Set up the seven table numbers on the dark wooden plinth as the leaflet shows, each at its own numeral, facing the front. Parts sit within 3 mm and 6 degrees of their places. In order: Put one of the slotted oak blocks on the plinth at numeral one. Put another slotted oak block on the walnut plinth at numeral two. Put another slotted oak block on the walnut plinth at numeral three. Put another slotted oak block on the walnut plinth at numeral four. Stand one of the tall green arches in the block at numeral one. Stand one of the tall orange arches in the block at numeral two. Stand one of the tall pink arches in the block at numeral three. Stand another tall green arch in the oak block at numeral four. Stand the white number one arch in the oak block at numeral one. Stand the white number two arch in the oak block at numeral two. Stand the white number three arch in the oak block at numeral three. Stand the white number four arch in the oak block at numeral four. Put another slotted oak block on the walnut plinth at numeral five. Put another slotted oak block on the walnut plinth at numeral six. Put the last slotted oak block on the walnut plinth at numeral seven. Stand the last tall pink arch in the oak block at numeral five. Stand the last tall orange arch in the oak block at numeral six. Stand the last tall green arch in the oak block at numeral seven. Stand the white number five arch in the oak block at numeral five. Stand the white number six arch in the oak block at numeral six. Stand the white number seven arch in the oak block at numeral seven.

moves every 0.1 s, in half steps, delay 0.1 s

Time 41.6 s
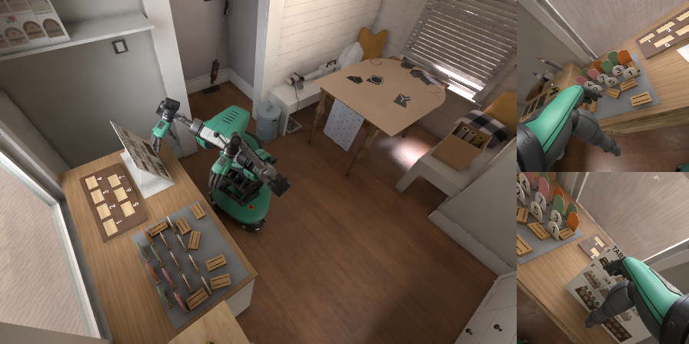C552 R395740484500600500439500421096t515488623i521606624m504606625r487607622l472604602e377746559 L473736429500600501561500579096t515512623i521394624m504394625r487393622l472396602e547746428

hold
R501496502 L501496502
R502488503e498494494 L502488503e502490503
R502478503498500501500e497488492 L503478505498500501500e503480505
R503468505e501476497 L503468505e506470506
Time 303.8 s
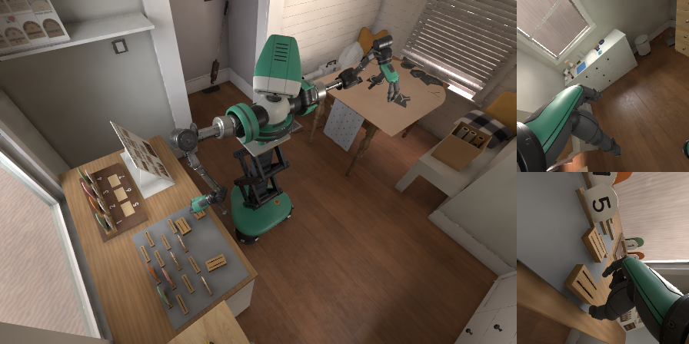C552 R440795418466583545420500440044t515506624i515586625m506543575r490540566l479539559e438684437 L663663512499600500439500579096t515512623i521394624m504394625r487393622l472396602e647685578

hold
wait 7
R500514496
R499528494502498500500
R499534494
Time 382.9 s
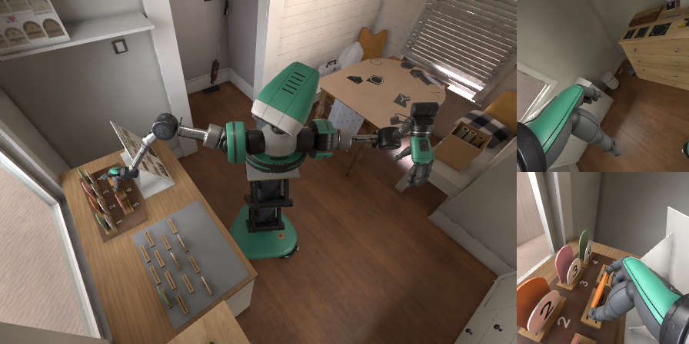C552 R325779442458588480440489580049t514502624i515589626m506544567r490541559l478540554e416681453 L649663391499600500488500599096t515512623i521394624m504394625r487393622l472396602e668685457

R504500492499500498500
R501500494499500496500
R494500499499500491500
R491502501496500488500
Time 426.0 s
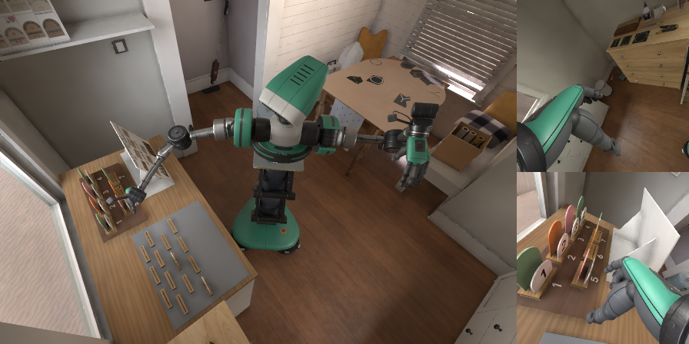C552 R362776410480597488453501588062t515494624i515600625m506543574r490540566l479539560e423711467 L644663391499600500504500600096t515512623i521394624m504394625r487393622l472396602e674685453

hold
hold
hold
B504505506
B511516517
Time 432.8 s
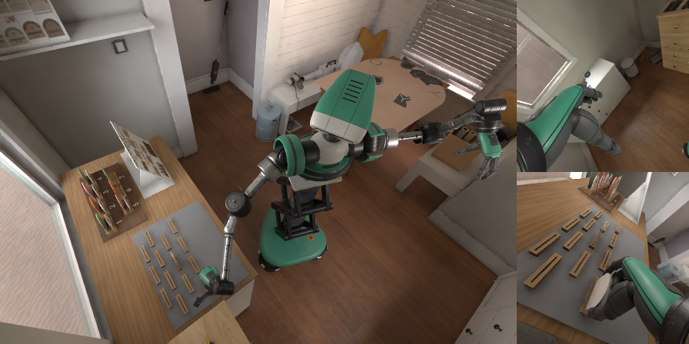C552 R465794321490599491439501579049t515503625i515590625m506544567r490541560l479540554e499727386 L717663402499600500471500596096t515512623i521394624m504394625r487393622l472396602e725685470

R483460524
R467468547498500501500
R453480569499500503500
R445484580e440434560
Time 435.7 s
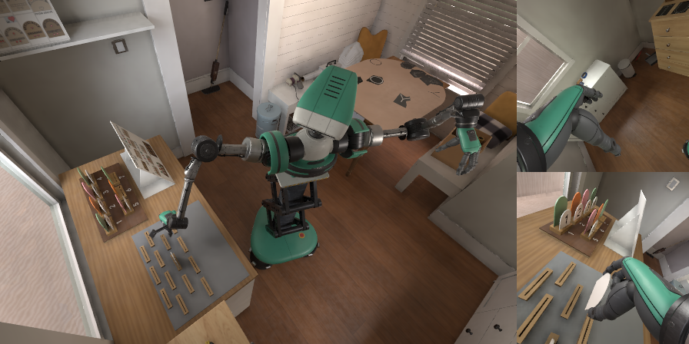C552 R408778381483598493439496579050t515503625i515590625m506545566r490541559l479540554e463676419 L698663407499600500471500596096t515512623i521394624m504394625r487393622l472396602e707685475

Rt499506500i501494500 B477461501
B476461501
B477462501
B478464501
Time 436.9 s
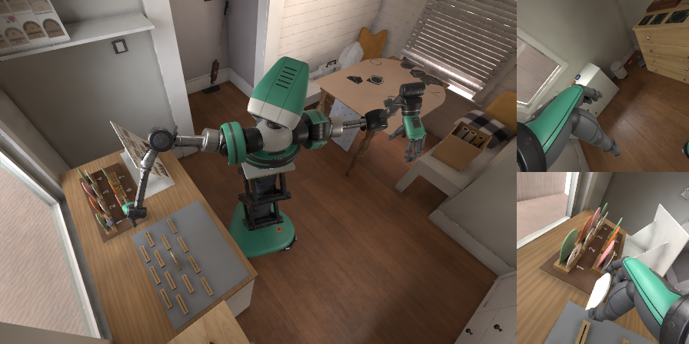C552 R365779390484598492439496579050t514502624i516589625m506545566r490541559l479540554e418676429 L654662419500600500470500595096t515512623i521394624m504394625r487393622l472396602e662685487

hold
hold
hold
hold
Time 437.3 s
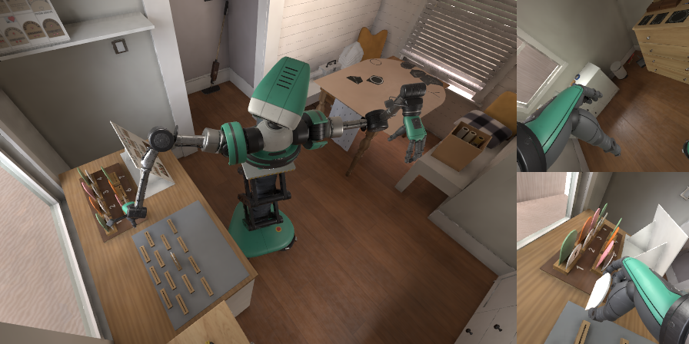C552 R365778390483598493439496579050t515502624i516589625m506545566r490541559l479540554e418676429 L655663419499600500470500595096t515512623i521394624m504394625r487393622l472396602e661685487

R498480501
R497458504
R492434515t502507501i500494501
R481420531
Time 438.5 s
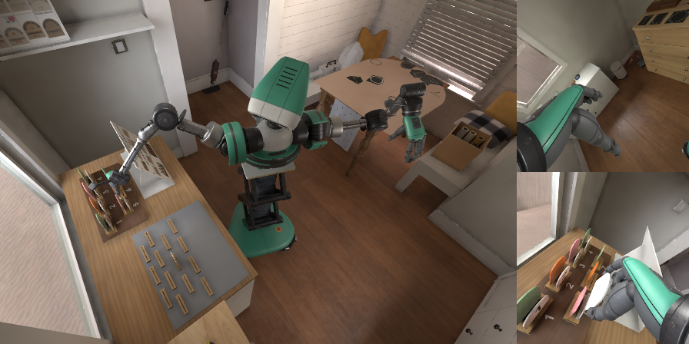C552 R343757423480598494440493579049t516503624i515590626m506545566r490541559l479540554e423660445 L654663419499600500470500595096t515512623i521394624m504394625r487393622l472396602e661685487

R441522585502500504500
R444536582500500504500
R456560565500500504500t499506500
R470580543
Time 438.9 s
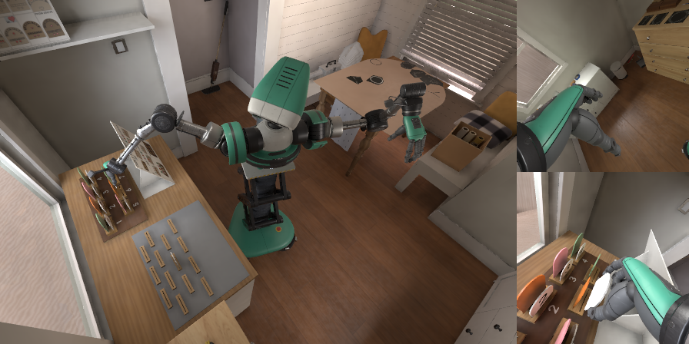C552 R331762440479597494439492579049t516503624i515590626m506545566r490541559l479540554e420665448 L654663419499600500470500595096t515512623i521394624m504394625r487393622l472396602e661685487

R485588520
R497582504
R502562499
R502538499
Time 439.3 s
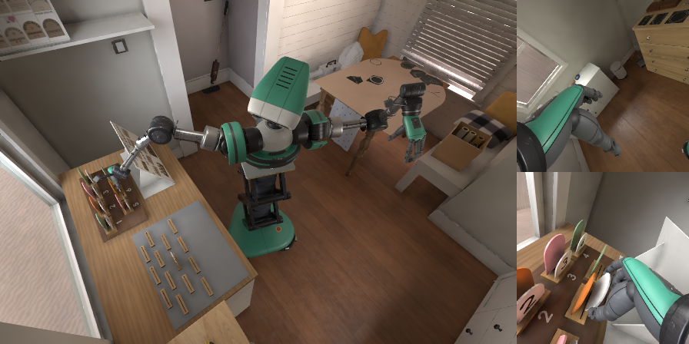C552 R327781446478597494439491579049t515503624i515590626m506545566r490541559l479540554e414678444 L654663419499600500470500595096t515512623i521394624m504394625r487393622l472396602e661685487

R502518499
hold
hold
hold
hold
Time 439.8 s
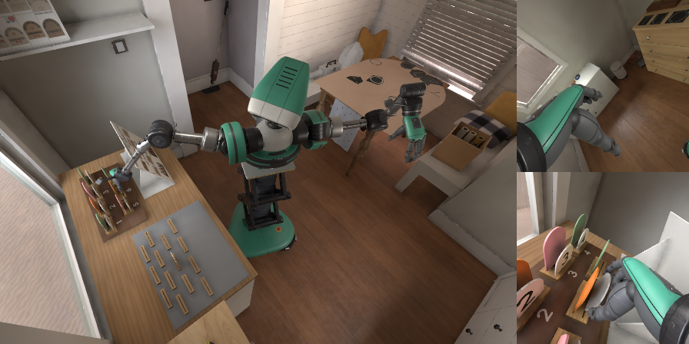C552 R327785446477597494440491579049t515503624i515590626m506545566r490541559l479540554e414682442 L654663419499600500470500595096t515512623i521394624m504394625r487393622l472396602e661685487

R500502500
hold
hold
R500498500
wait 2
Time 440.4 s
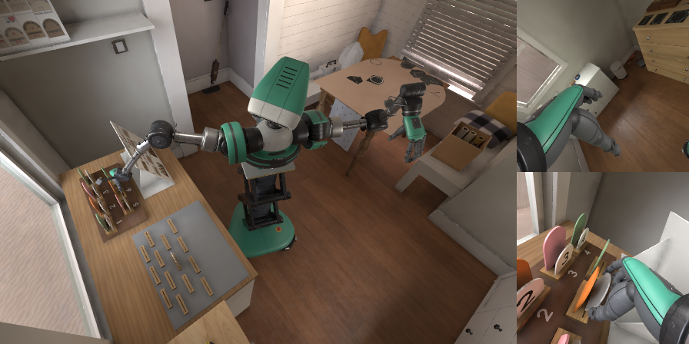C552 R327785446477597494440491579049t515503624i515590626m506545566r490541559l479540554e414682442 L654663419499600500470500595096t515512623i521394624m504394625r487393622l472396602e661685487

hold
R503500501
R504502505501502502500
R504504505
R503506501
R500506500
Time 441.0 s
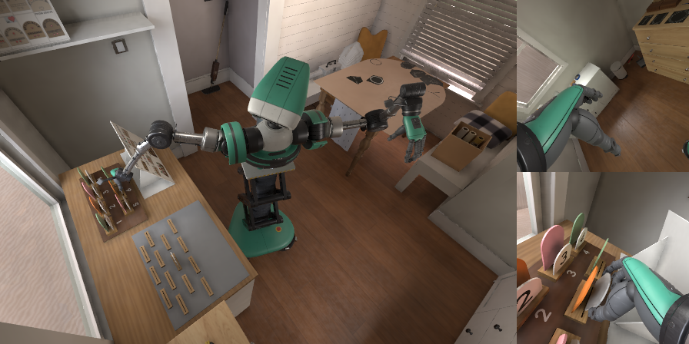C552 R328785447477597495440490580049t515503624i515590626m506545566r490541559l479540554e414682441 L654663419499600500470500595096t515512623i521394624m504394625r487393622l472396602e661685487

R498506501
R500506500
R502508499
R502508499
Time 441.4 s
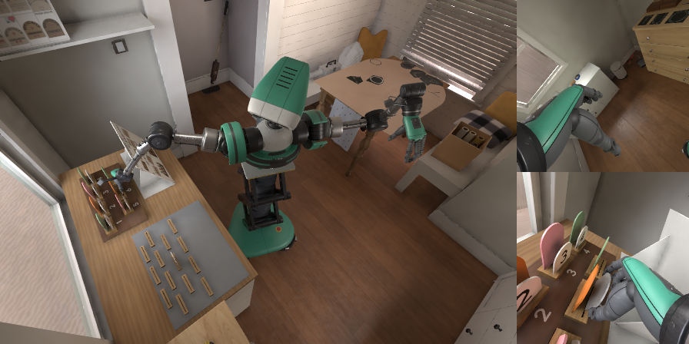C552 R328787447477597495440490580049t515503624i515590626m506545566r490541559l479540554e413683441 L654663419499600500470500595096t515512623i521394624m504394625r487393622l472396602e661685487

R501506497
R502504495
R504502494
R506500493
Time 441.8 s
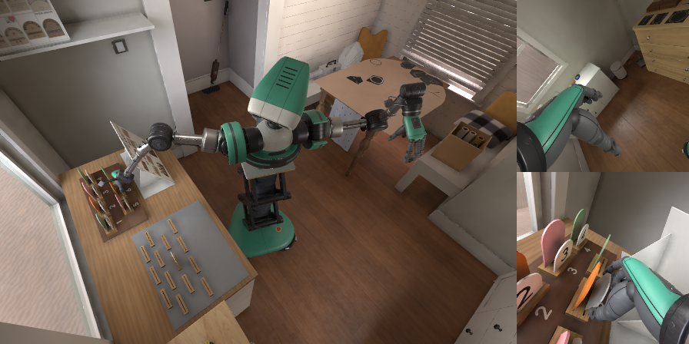C552 R328788446477597495440490580049t515503624i515590626m506545566r490541559l479540554e413685440 L654663419499600500470500595096t515512623i521394624m504394625r487393622l472396602e661685487

R506498493
R503500492499500498500
R501500493498500496500
R498502496497500493500
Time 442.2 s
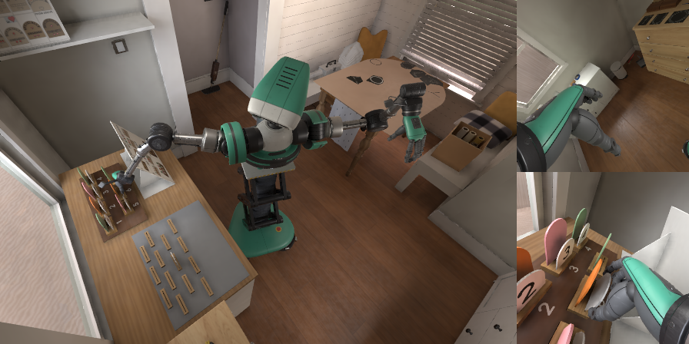C552 R329788444477597494440490580049t515503624i515590626m506545566r490541559l479540554e413684440 L654663419499600500470500595096t515512623i521394624m504394625r487393622l472396602e661685487

R494502501496500486500
R492502502497500484500
R492504502498500486500
R495502503498500490500
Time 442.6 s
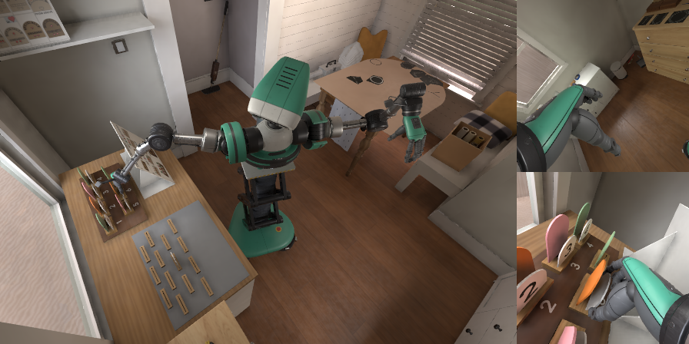C552 R328789444485599492440497580049t515503624i515590626m506545566r490541559l479540554e413686442 L654663419499600500470500595096t515512623i521394624m504394625r487393622l472396602e661685487

R498500501
R498500501
R500500500
hold
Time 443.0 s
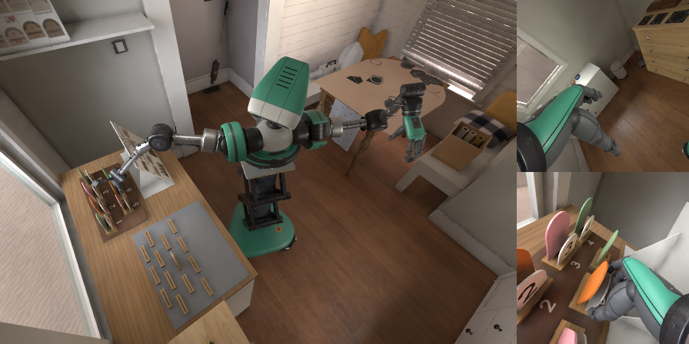C552 R328790444490599491440501580049t515503624i515590626m506545566r490541559l479540554e412688443 L654663419499600500470500595096t515512623i521394624m504394625r487393622l472396602e661685487

hold
R500502500
R500506500
R500508500
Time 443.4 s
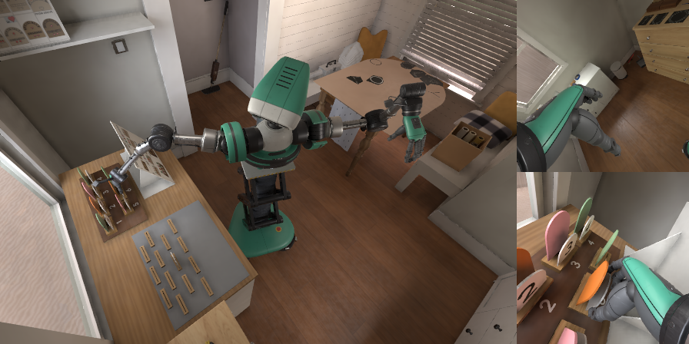C552 R328790444490599491440501580049t515503624i515590626m506545566r490541559l479540554e412688443 L654663419499600500470500595096t515512623i521394624m504394625r487393622l472396602e661685487

R500506500
R500504500
R500502500t501505501i500495500
Rt500502500i500498500
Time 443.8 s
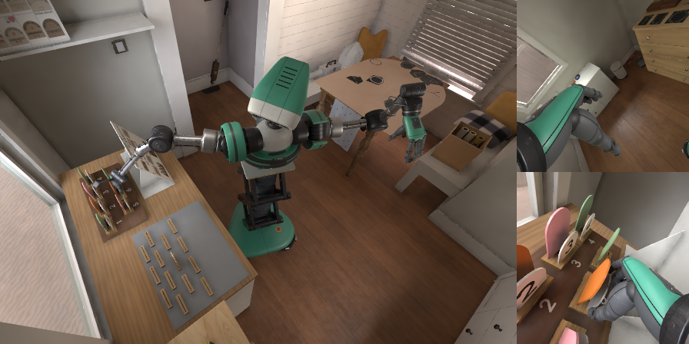C552 R328792444490599491440501580049t515503624i515590626m506545566r490541559l479540554e412689442 L654663419499600500470500595096t515512623i521394624m504394625r487393622l472396602e661685487

R500500500t500499500i500501500
Rt500499500i500502500
Rt500498500i500502500
Rt500498500i500503500
Rt500494500i500506500m500500501r500500501l500500501
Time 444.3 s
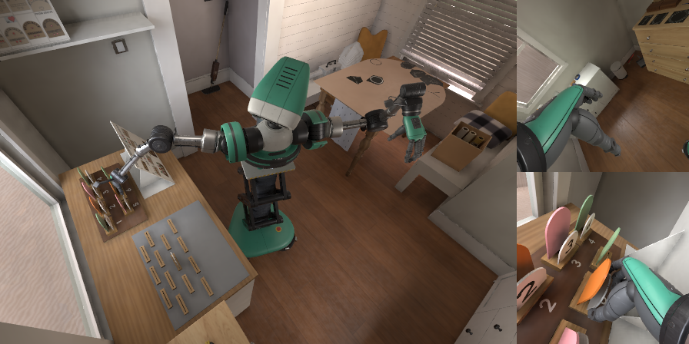C552 R328792444490599491440501580052t515501624i515592626m506545566r490541559l479540554e412690442 L654663419499600500470500595096t515512623i521394624m504394625r487393622l472396602e661685487

Rt500493500i500506500m500499504r500500502l500500502
Rt500495500m500499505r500500503
Rm500500505r500501503
Ri500501500m500500504r500500502l500500502
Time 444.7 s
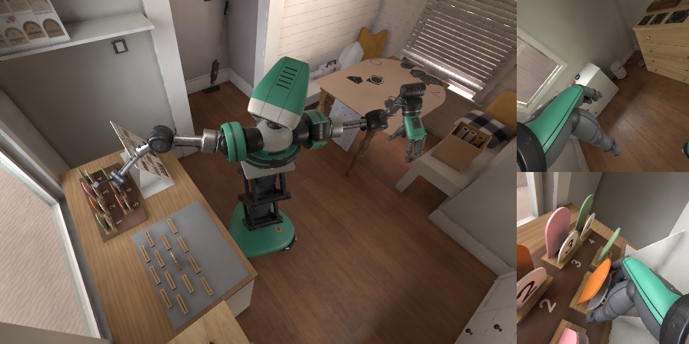C552 R328792444490599491440501580062t515494624i515598626m506544570r490541561l478540556e412690442 L654663419499600500470500595096t515512623i521394624m504394625r487393622l472396602e661685487

Rr500500502
Rr500500502
Rr500500502l500500501
hold
R500496500r500499501
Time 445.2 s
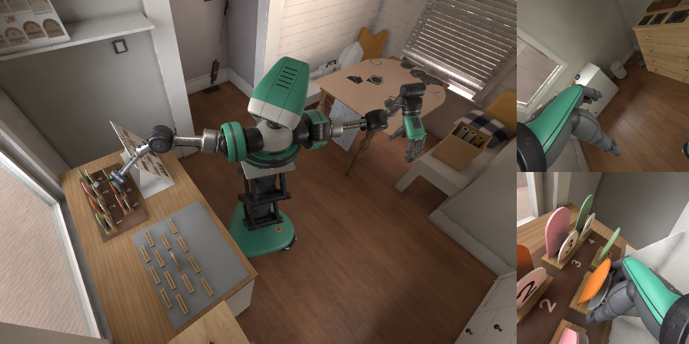C552 R328792444490599491440501580063t515494624i515600626m506544574r490541565l478540558e412690442 L654663419499600500470500595096t515512623i521394624m504394625r487393622l472396602e661685487

R500484500l501499501
R500468500r500499501
R500452500
R500442500l500499501
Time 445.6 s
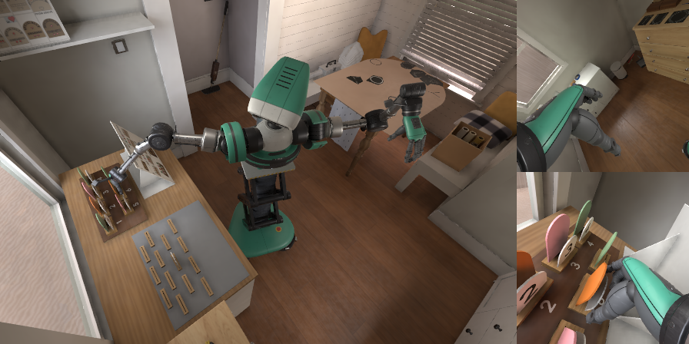C552 R328787444490599491440501580063t515494624i515600626m506544574r490540566l479539559e412687443 L654663419499600500470500595096t515512623i521394624m504394625r487393622l472396602e661685487

R502426499
R507416492
R526430470500506500500
R546454447500512500500
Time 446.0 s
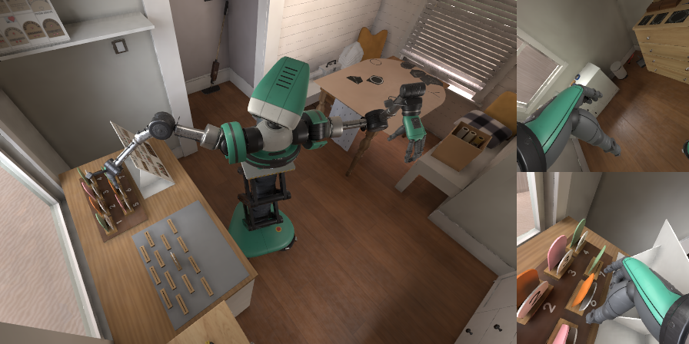C552 R328773444489599491440501580063t515494624i515600626m506544574r490540566l478539560e415676448 L654663419499600500470500595096t515512623i521394624m504394625r487393622l472396602e661685487

R559484432499514498500
R562506429501514497500
R556518436501514497500
R548522446499512498500
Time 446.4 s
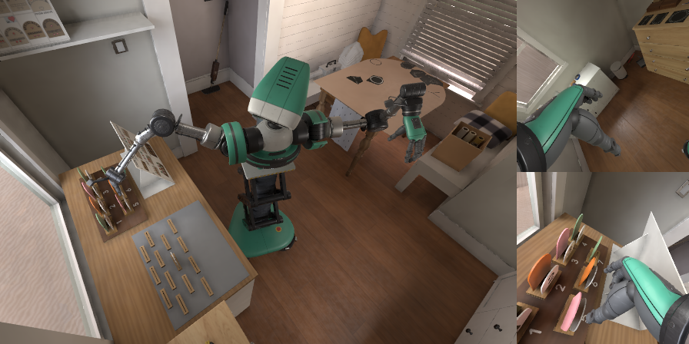C552 R341768429488599493449500586063t515494624i515600626m506544574r490540566l478539560e418669445 L654663419499600500470500595096t515512623i521394624m504394625r487393622l472396602e661685487

R535518461499508498500
R522510476500504500500
R510504489500502500500
hold
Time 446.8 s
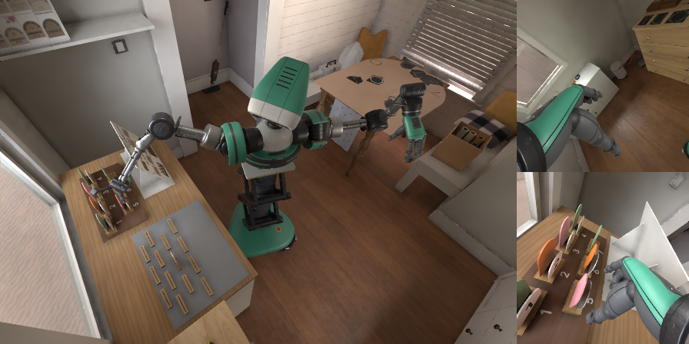C552 R348771421488599494454500589063t515494624i515600626m506544574r490540566l478539560e418670441 L654663419499600500470500595096t515512623i521394624m504394625r487393622l472396602e661685487

R500500500
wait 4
R498500501
hold
hold
